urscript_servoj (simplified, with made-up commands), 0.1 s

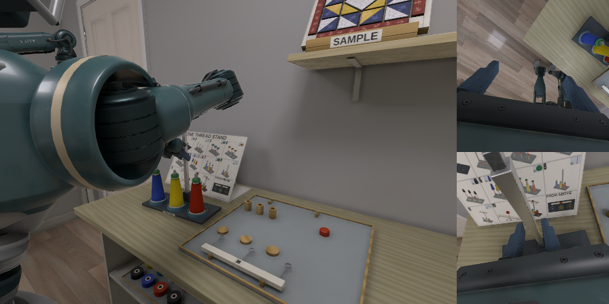R joints 103 17 -115 99 -132 80 112, 579 -85 1007, 74 -24 -63, -32 -95 -1, 29. L joints 136 41 -118 72 -60 104 -154, 494 308 1231, 0 0 -100, 0 -100 0, 110. Torso joints 412. Base. Camera -224 -430 1217, 96 20 -22, 20 -98 -1
right: servoj([1.8032, 0.2961, -2.0069, 1.7344, -2.3004, 1.4049, 1.9531])
right: rq_move(189)
left: servoj([2.3697, 0.7189, -2.0676, 1.2601, -1.0431, 1.8163, -2.6828])
left: rq_move(0)
set_torso([0.412])
set_base([0.000, 0.000, 0.0000])

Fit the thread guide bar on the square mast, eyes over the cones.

right: servoj([1.8851, 0.3174, -1.9522, 1.7483, -2.2129, 1.4351, 1.8810])
left: servoj([2.3694, 0.7204, -2.0680, 1.2637, -1.0436, 1.8142, -2.6813])
set_torso([0.413])
